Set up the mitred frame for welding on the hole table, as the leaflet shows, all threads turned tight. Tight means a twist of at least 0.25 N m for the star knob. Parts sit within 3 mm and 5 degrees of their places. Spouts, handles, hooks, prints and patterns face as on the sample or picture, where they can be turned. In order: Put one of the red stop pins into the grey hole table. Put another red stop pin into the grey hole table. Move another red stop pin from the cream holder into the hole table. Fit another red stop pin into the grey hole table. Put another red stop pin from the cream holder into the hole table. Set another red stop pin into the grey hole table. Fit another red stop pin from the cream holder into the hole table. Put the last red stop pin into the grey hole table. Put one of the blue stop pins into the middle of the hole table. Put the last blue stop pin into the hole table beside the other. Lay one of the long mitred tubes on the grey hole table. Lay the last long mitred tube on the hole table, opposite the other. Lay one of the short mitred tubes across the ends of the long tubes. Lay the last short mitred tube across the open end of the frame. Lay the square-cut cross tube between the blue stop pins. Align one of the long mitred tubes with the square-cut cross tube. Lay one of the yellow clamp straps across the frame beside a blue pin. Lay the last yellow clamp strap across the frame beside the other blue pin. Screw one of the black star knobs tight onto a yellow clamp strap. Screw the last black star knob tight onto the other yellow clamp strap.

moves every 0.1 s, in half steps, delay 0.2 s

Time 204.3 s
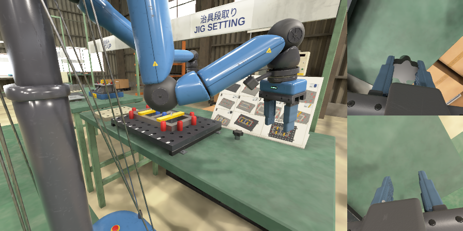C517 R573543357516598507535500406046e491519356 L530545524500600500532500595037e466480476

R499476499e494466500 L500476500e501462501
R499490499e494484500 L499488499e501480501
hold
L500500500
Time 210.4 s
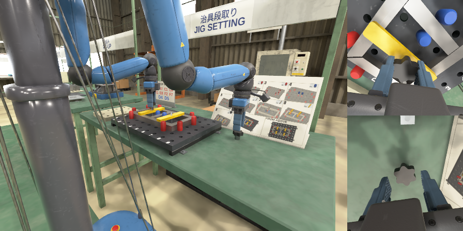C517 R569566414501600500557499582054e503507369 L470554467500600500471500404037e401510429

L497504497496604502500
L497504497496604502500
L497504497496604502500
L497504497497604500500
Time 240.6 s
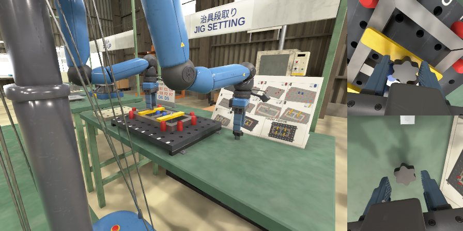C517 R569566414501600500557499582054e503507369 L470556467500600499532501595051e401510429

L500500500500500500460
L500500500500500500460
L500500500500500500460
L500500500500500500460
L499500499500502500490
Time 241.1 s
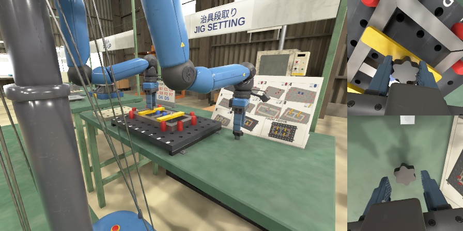C517 R569566414501600500557499582054e503507369 L470556467500600499531501595038e401510429

L499500499500502500490
L499500499500508500490
L499500499500536500500
L499500499500568500500
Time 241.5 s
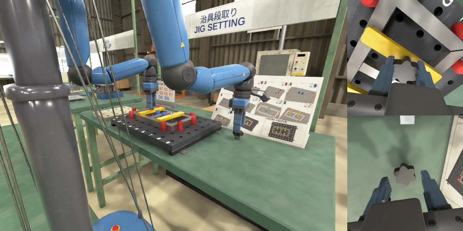C517 R569566414501600500557499582054e503507369 L470556467500600499532501595037e401510429

L499500499500590500500
L499500499500600500500
L499500499499604499500
L499500499499606499500
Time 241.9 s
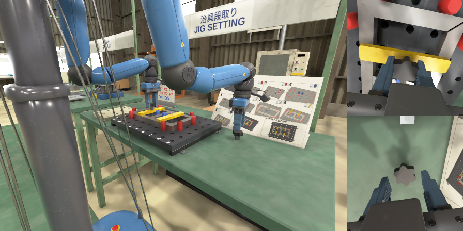C517 R569566414501600500557499582054e503507369 L470556467500600500576501565037e401510429

L499500499499606499500
L499500499499606499500
L499500499499606499500
L499500499497606497500
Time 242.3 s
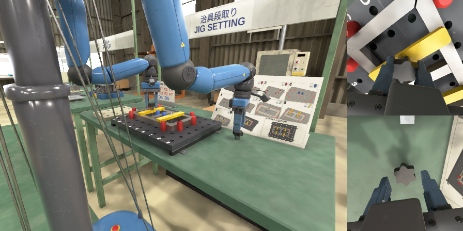C517 R569566414501600500557499582054e503507369 L470556467499600500600501491037e401510429

L499500499496604499500
L499500499496604499500
L499500499496606499500
L499500499496606499500
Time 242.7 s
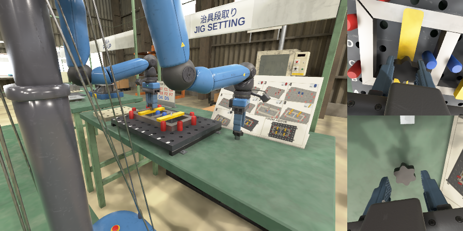C517 R569566414501600500557499582054e503507369 L470556467500600500563500422037e401510429

L499500499497604500500
L499500499496598502500
L499500499496570502500
L499500499496540502500
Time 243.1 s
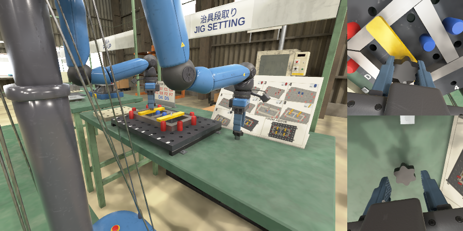C517 R569566414501600500557499582054e503507369 L470556467500600500489500401037e401510429

L499500499496528502500
L499500499496526502500
L499500499496526502500
L499500499496530502500
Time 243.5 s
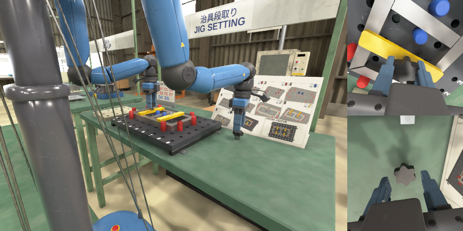C517 R569566414501600500557499582054e503507369 L470556467500600500458500409037e401510429

L499500499496540502500
L499500499496548502500
L499500499496552502500
L499500499496552502500
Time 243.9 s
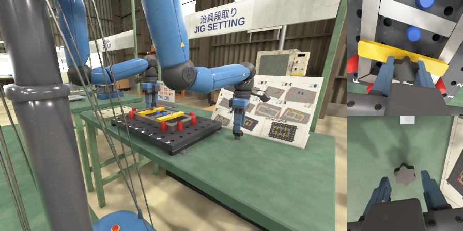C517 R569566414501600500557499582054e503507369 L470556467500600500435500424037e401510429

L499500499496552502500
L499500499497554503500
L499500499497554503500
L499500499497554503500
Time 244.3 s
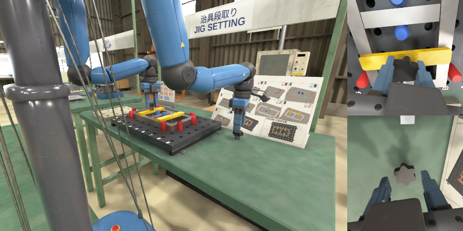C517 R569566414501600500557499582054e503507369 L470556467500600500411500455037e401510429

L499500499497554503500
L499500499497550503500
L499500499497538503500
L499500499497524503500
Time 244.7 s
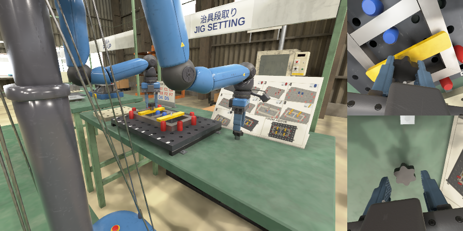C517 R569566414501600500557499582054e503507369 L470556467500600500400500494037e401510429

L499500499497520503500
L500500500500500500500
hold
hold
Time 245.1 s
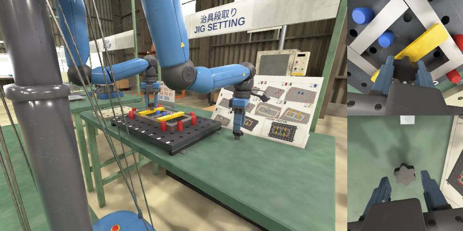C517 R569566414501600500557499582054e503507369 L470556467500600500401500511037e401510429

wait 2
L500500500500500500500
L500500500500512500500
L500500500500528500500
L500500500500540500500
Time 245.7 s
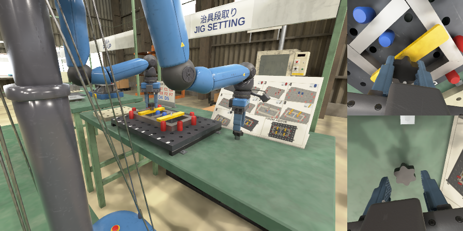C517 R569566414501600500557499582054e503507369 L470556467500600500400500508037e401510429

L500500500500540500500
L500500500500526500500
hold
hold
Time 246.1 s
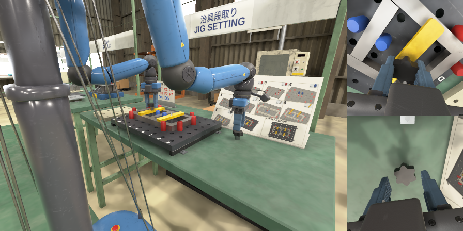C517 R569566414501600500557499582054e503507369 L470556467500600500405500530037e401510429

L500500500500506500517
hold
hold
hold
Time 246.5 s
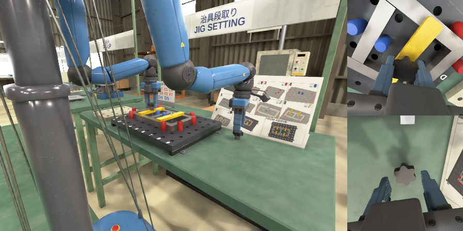C517 R569566414501600500557499582054e503507369 L470556467500600500406500533037e401510429

R500502500 L500496500
R500510500 L500486500
R501518499 L500472500500498500500
R501526499 L496454504500492497500
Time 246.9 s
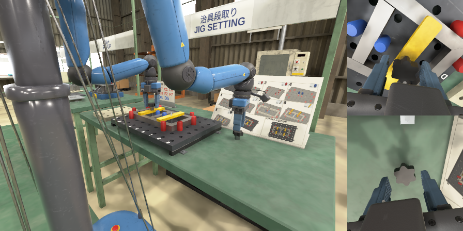C517 R569567414501600500557499582054e503507369 L470556467500600500406500535054e401510429

R500532500499500501500 L492444514503484491500
R500528500 L483454536508462483500
R500522500 L473470557511440474500
L466484567513428469500
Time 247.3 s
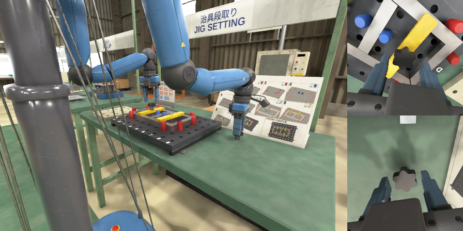C517 R570572414500600500557500582054e503507370 L469547468503600501404503529054e401510429

L464494570513424469500
L459498569512424470500
L457498566511424471500
R500502500 L451498564506424473500
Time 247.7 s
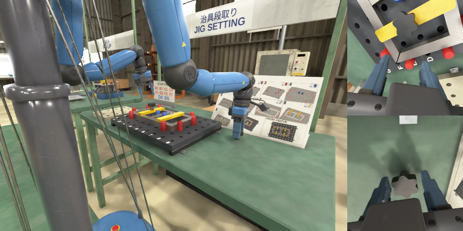C517 R570575414500600500557500582054e504507370 L462542482521597516405524480054e394509421

L445498561504422476500
L438500557498420479500
L432500551494420480500
L426500546490422482500
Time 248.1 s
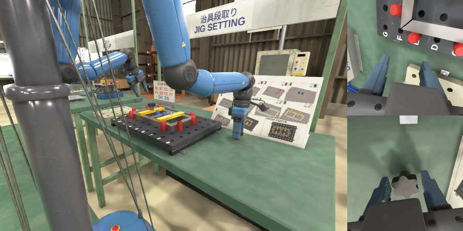C517 R570575414500600500557500582054e503507370 L452542496526591534437542435054e393507412

L423502540485422483500
L422502533480422486500
L419502528477422489500
L416502522474424492500
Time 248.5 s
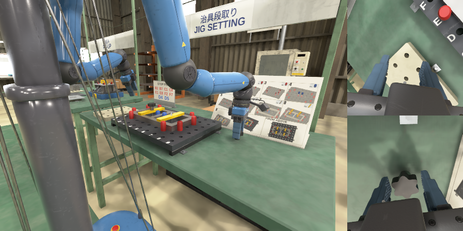C517 R569575414500600500557500582054e503507370 L436542506516590539492541409054e398508411

L414502518470424494500
L413504514467426494500
L414508509466428495500
L421522508467432497500
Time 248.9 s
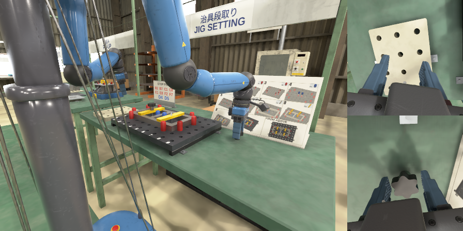C517 R570575414500600500557500582054e503507370 L418542511504596527548522415054e404510420

L432536505470442497500
L458536501480462498500
L483530500492484500500
L497516500
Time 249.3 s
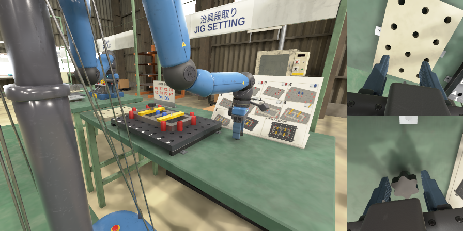C517 R569575414500600500557500582054e503507370 L400547513500600504584502446054e405510434

L500504500
hold
hold
R500498500500500500460
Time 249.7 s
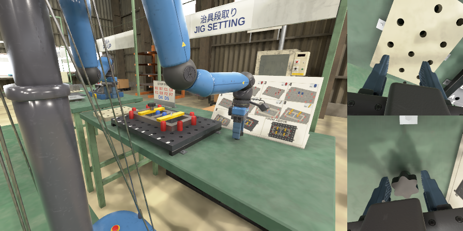C517 R569575414500600500557500582054e503507370 L398551513500600500588500453054e405510436

R500498500500500500460
R500500500500500500460
hold
hold
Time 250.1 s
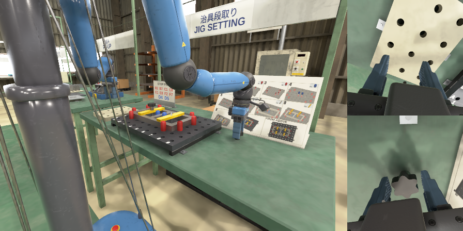C517 R569575414500600500557500582054e504507370 L398551513500600500588500453054e405510436

R500498500500500500460
hold
hold
R500498500
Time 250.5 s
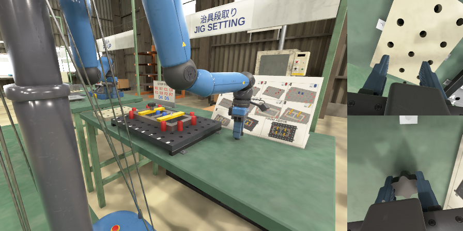C517 R570575414500600500557500582037e504507370 L398551513500600500588500452054e405510436

R500486500
R500470500
R497448500
R496430502501498499500
R483410506503490497500
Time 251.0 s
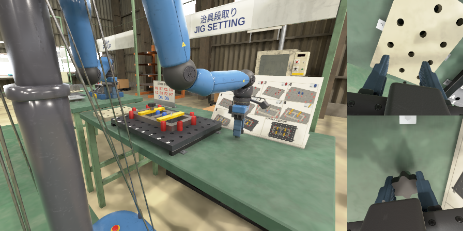C517 R570572414500600500557500582037e503507370 L398551513500600500588500452054e405510436

R466402512503480497500
R441418524506466494500
R417446535507454490500
R401474541508444488500
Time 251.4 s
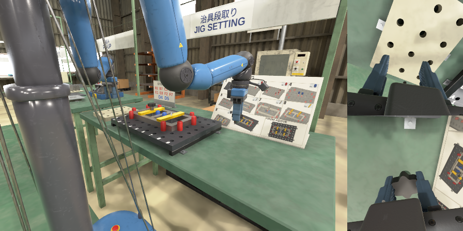C517 R566554415502600502550497587037e500508369 L398551513500600500588500452054e405510436

R392492544508440488500
R388500545505438491500
R387502544501438496500
R387502544497436497500
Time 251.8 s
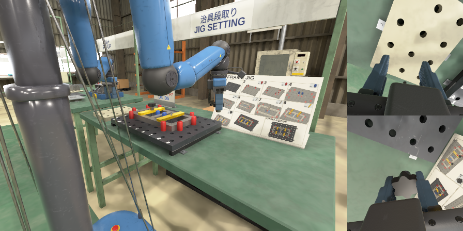C517 R546546424509599509512490599037e488510362 L398551513500600500588500452054e405510436

R385502543493436502500
R384502541487438505500
R388504540486440506500
R405506534486448506500
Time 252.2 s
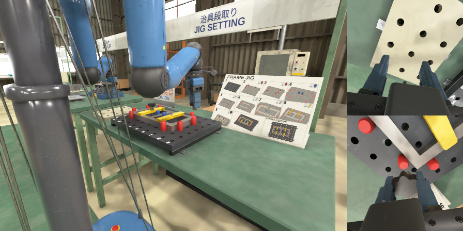C517 R521546433507599511465492593037e484510357 L398551513500600500588500452054e405510436

R424512525487458505500
R451516517492474503500
R476520508497488503500
R492514503
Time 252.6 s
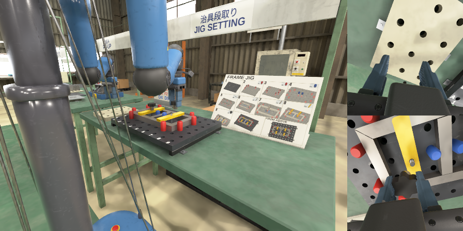C517 R500548440501600502432500573037e485510363 L398551513500600500588500452054e405510436

R497504500500498500500
hold
hold
R501502501
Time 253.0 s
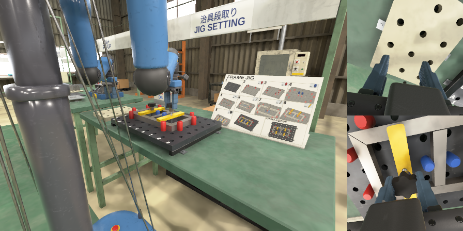C517 R496551441500600500428500569037e484510364 L398551513500600500588500452054e405510436

R501504501
R501506499
R500506497
R499510499
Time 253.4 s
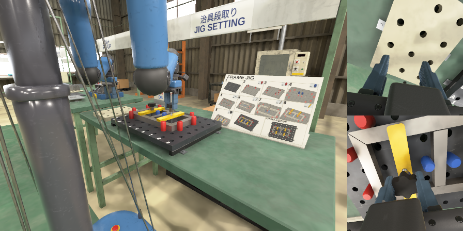C517 R497551441500600500428500569037e484510364 L398551513500600500588500452054e405510436

R500512500
R500510500
R500508500
hold
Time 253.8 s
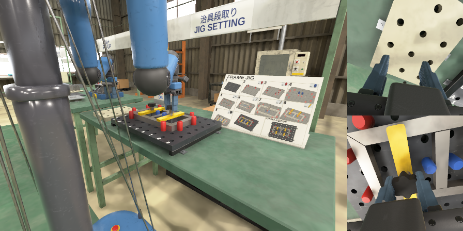C517 R497553441500600500428500569037e484510363 L398551513500600500588500452054e405510436

R500502500
hold
hold
R500502500500534500500
R500502500501570501500
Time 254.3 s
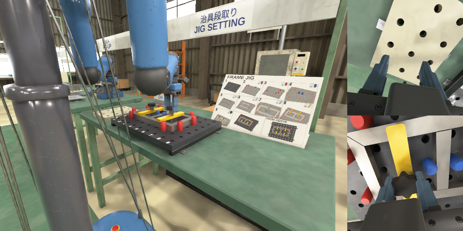C517 R497554441500600500428500569037e484510363 L398551513500600500588500452054e405510436

R500502500501590501500
R500502500501602501500
R500502500501608501500
R499502499501608501500
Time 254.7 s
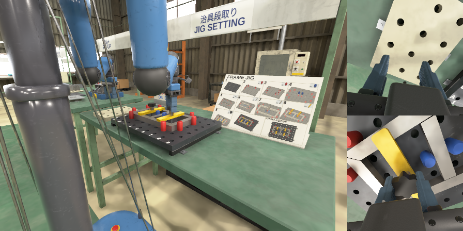C517 R497554441500600500463500593037e484510363 L398551513500600500588500452054e405510436

R497502500501606501500
R497502500503606500500
R499502501503608500500
R499502501503608500500
